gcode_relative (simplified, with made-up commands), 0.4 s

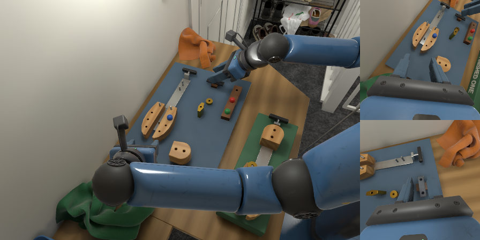R 492 -107 60, 71 -2 -71, -2 -100 0, 35. L 565 249 110, 25 -66 -70, -94 -35 -1, 52. Base. Camera 320 488 672, 28 -51 -82, -91 -40 -6

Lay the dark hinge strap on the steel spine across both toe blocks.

T1 G91 G1 X-0.1 Y-0.8 Z-18.2 A0.0 B0.0 C0.6 S34.6
